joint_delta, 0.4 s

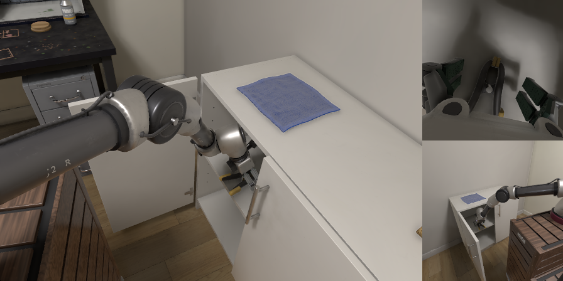R joints -45 96 50 -44 18 70, 886 408 477, 39 10 -91, 26 -97 1, 110. Camera 559 -221 1303, 19 70 -69, 98 -21 6

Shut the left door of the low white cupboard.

R501451626137500857500
